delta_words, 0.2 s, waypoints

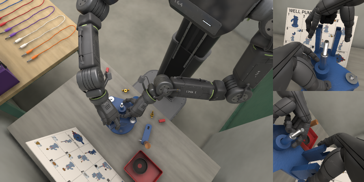R -43 702 173, -14 98 -13, 72 1 -69, 81, tips 12 -10 103, 20 87 105, 6 89 106, -9 34 55, -18 33 50. L 12 744 225, -67 72 18, 23 -2 97, 32, tips 13 -9 104, 13 -70 105, 5 -36 62, -8 -33 55, -18 -33 50. Base. Camera 962, 9 92 38, 100 -9 0

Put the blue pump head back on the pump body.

R left 2 up 28 away 2 tipaway 0t500500500i500501500m500500500r500500500l500500500 L right 19 up 19 near 4 tipnear 1 cw 1 close 1t500500500i500499500m500500500r500500499l500500500
